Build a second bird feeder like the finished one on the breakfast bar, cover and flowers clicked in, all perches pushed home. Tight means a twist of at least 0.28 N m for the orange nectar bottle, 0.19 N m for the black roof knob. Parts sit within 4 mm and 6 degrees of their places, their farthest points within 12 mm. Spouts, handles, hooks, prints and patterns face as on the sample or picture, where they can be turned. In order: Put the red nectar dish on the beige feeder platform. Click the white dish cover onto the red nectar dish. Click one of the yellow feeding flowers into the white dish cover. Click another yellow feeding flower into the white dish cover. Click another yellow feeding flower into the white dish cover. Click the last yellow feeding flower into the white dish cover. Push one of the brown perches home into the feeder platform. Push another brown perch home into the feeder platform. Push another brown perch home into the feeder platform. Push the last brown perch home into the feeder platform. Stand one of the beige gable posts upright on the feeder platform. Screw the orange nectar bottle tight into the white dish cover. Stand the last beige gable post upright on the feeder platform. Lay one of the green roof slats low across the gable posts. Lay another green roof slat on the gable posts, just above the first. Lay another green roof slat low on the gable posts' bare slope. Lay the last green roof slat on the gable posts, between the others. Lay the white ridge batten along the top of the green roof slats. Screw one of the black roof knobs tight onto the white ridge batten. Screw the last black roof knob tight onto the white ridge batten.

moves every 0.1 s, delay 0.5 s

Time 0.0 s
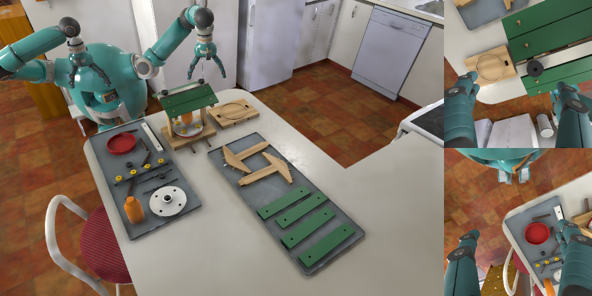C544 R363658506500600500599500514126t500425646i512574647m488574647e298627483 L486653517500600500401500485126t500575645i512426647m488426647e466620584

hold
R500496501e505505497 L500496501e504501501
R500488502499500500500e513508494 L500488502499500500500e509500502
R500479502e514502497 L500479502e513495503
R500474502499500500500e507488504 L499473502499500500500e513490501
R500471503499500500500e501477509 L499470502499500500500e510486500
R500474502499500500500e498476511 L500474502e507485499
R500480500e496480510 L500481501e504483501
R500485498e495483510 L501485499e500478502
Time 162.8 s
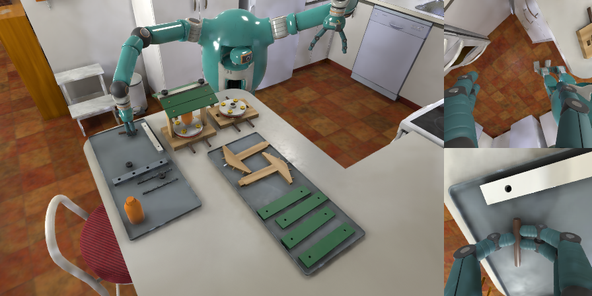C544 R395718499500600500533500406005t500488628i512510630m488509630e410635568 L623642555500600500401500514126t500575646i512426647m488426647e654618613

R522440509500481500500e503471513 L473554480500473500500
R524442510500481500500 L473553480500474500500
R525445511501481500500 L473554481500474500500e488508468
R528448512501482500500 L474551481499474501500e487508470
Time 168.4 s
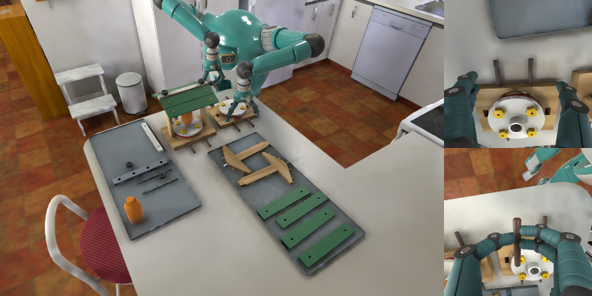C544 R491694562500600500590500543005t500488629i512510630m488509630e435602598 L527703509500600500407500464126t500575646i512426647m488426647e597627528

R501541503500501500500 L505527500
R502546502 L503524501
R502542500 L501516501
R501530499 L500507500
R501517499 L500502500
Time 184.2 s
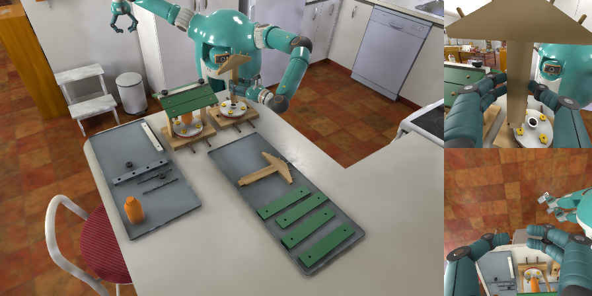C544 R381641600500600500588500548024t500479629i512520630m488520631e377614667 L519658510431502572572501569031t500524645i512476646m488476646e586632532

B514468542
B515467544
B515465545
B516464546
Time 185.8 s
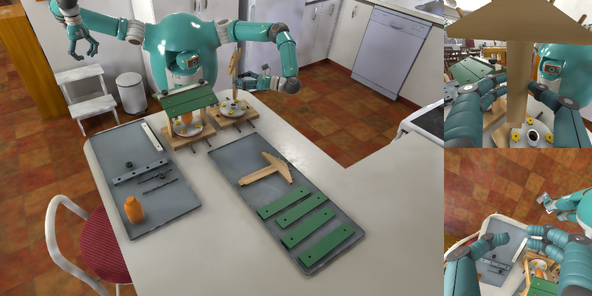C544 R357641528500600500552500586024t500479629i512520630m488520631e320614584 L520658519404502528528501596030t500524645i512476646m488476646e568632572

B517461550
B517462549
B517463549
B516464548
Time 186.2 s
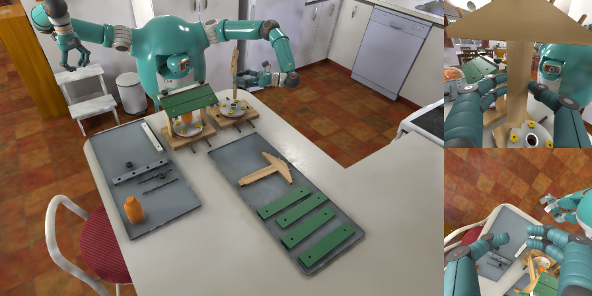C544 R357641505500600500537500593024t500479629i512520630m488520631e312614554 L520658522401502512512501599030t500524645i512476646m488476646e559632581

B515465546
Li500526489m500524492 B515465544
B515467543
B514468542
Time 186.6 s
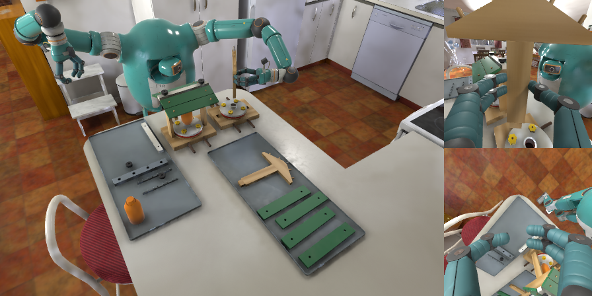C544 R361641482500600500523500597024t500479629i512520630m488520631e308614524 L519658524400501497497501600030t500524645i512476646m488476646e548632589

B513470539
B512471537
B512473535
B511475533
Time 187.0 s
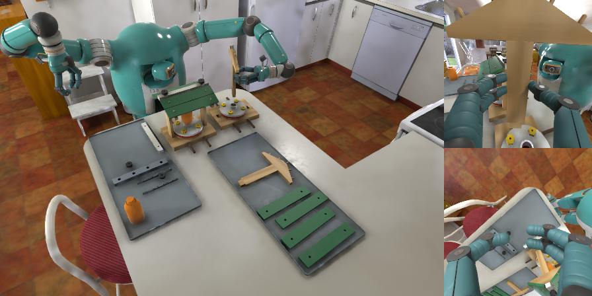C544 R367641463500600500509500600024t500479629i512520630m488520631e309614497 L518658526401501483483501599030t500524645i512476646m488476646e538632594

B510476531
B509478528
B508480526
B507482523
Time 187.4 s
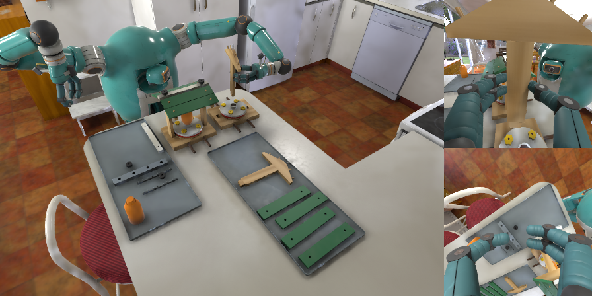C544 R375641447500600500497500600024t500479629i512520630m488520631e313614474 L517658528404501472472501596030t500524645i512476646m488476646e529632598

B507484520
B506487517
B505489515
B503491512
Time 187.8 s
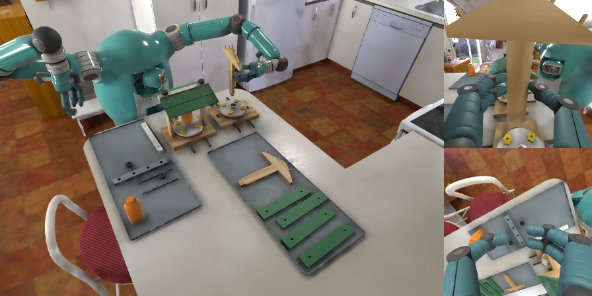C544 R382641435500600500488500599024t500479629i512520630m488520631e318614457 L517658529407501463463501593030t500524645i512476646m488476646e521632600

B502493509
B502495506
hold
hold
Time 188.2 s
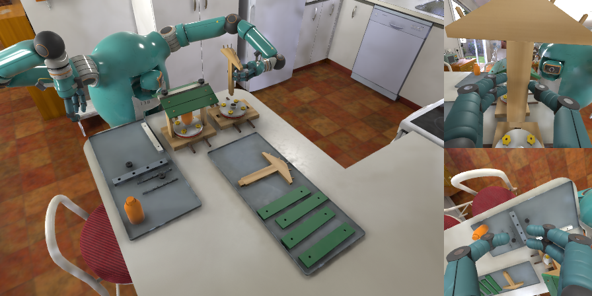C544 R387641427500600500482500598024t500479629i512520630m488520631e322614445 L516658529410502457457501590030t500524645i512476646m488476646e516632601

hold
hold
hold
hold
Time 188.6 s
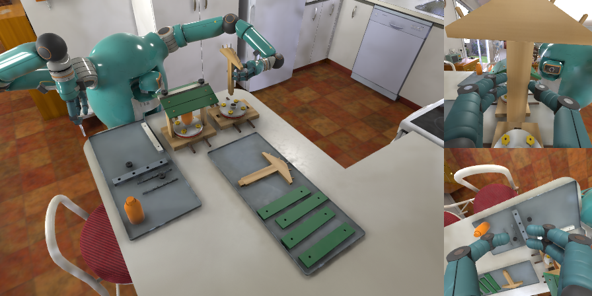C544 R390641424500600500479500598024t500479629i512520630m488520631e324614440 L515658530411502455455501589030t500524645i512476646m488476646e514632601

hold
hold
L500502501
L499512503
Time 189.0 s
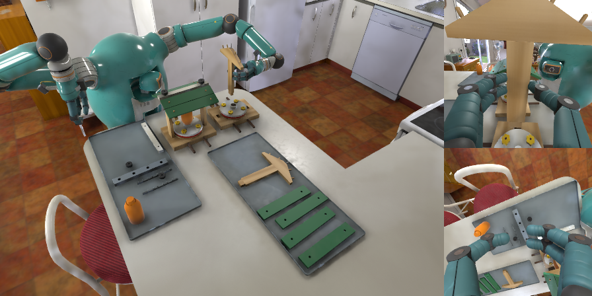C544 R390641425500600500479500598024t500479629i512520630m488520631e325614440 L515658530411501455455501589030t500524645i512476646m488476646e514632601

L497523506500501500500
L497528507
L497526507
L498516504
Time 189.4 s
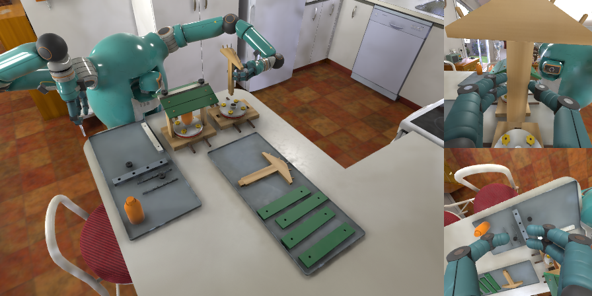C544 R390641424500600500479500598024t500479629i512520630m488520631e325614440 L515658530411501455455501589030t500524645i512476646m488476646e514632601

L499505501
hold
L500500500
L499501500
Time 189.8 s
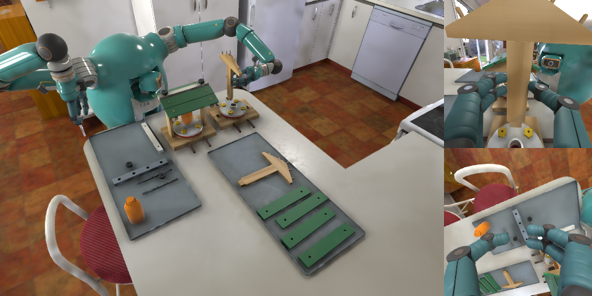C544 R390641424500600500479500598024t500479629i512520630m488520631e325614440 L515668532411501455455501589030t500524645i512476646m488476646e514635601

L496502498
L492504495
L486508492
L481512490
L480514490500499500500
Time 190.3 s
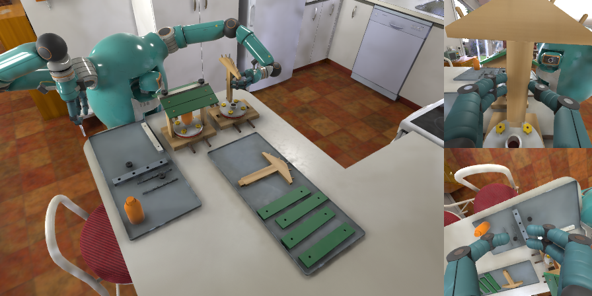C544 R390641424500600500479500598024t500479629i512520630m488520631e325614440 L514671533411502455455501589030t500524645i512476646m488476646e515637601

L482514491
L486514493
L490514495
L494511497e501502494
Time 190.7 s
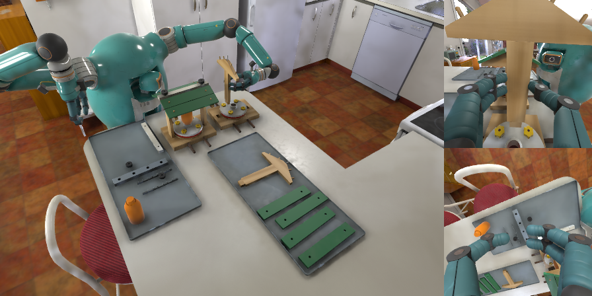C544 R390641424500600500479500598024t500479629i512520630m488520631e325614440 L511673531411502455455501589030t500524645i512476646m488476646e515637602

L497507498
L499502499
hold
L500500500
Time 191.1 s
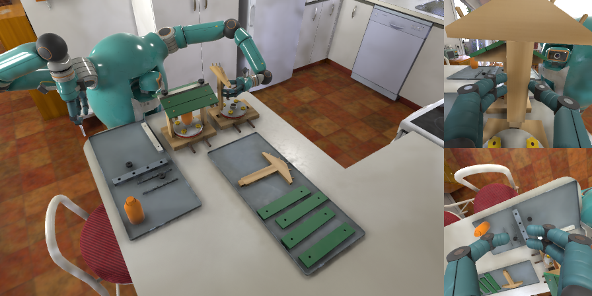C544 R390641424500600500479500598024t500479629i512520630m488520631e325614440 L503679527411501454454501589030t500524645i512476646m488476646e515638602

hold
hold
L500501500
L500502500
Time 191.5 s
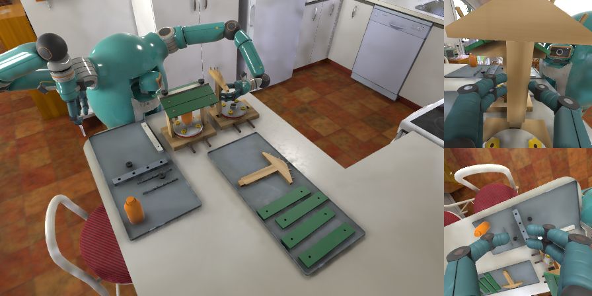C544 R390641424500600500479500598024t500479629i512520630m488520631e325614440 L501682526411501454454501589030t500524645i512476646m488476646e515639600

L500504500
L500505500
L500506500
L500506500
L500506500
L500505500
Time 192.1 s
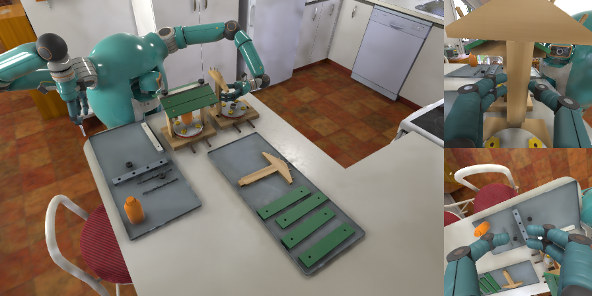C544 R390641424500600500479500598024t500479629i512520630m488520631e325614440 L502683526411502454454501589030t500524645i512476646m488476646e515640600

L500505500
L500505500t500471487i500527488
L500505500
hold
